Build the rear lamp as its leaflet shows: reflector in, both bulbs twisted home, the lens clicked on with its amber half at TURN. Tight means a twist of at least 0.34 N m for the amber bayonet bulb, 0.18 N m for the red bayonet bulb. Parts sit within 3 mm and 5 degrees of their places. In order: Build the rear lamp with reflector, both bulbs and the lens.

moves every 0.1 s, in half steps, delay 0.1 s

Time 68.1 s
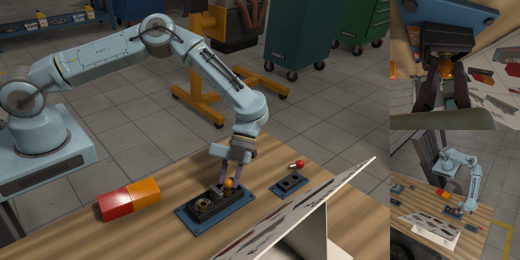C536 R523641385472577443591501458024e476569456

R501500502501540497500
R499500503499538498500
R500500504499538498500
R500500504501538497500
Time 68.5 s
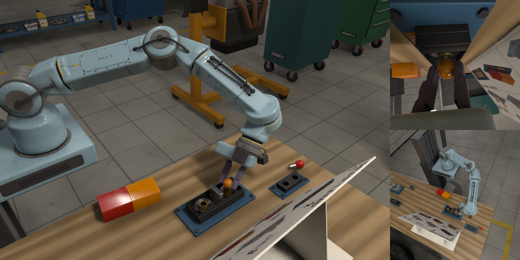C536 R522641384459577451577501437024e478573450

R500500504501534497500
R500500504499530498500
R500500504499526498500
R502498504499518498500
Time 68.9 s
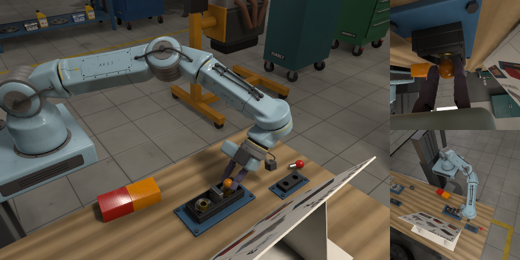C536 R522641384449577462560501420024e480579442

R502496504
hold
hold
R502496504499510498500
